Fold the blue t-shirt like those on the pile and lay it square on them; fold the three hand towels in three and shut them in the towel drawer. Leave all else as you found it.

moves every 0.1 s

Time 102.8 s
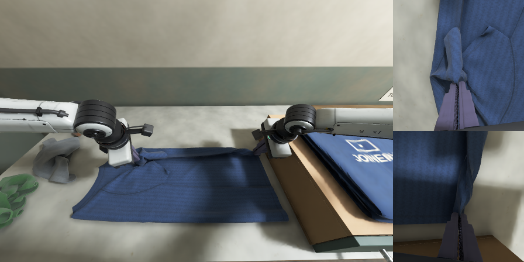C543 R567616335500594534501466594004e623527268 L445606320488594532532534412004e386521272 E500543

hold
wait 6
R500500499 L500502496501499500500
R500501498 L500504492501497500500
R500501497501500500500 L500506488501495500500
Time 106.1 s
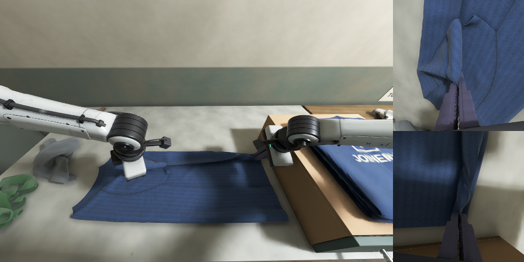C543 R567619330500593537500463593004e625529265 L444607310463590521538535414004e401519283 E500543

L500484517491505510500
L500484518491504510500
L499485518491504510500
L499485518491505509500
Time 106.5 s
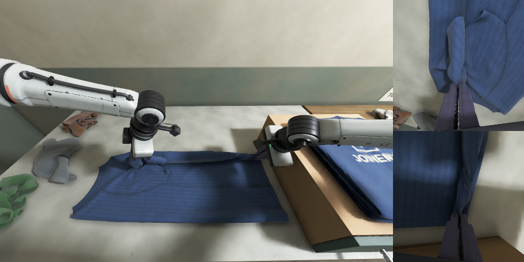C543 R567619330500593537500463593004e625529265 L444600318450586511527527407004e411516288 E500543

L500485519491505509500
L500484519492506508500e524495507
L499485519494506507500e520494504
L498485520495507506500
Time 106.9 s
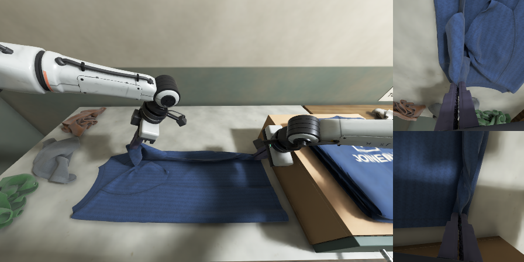C543 R567619330500593537500463593004e625529265 L444593326441581505516518403004e421514291 E500543

L499485521495507505500
R500500500 L499485522496507505500
L498485522496507506500
L498486523495507506500
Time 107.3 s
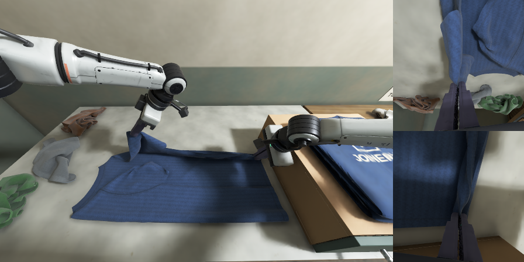C543 R567618330500593537500463593004e625529265 L443586336435576505505511401004e427513293 E500543

L498486523495507505500
L499489519497506504500
L499492513498504503500
L499496507499503502500
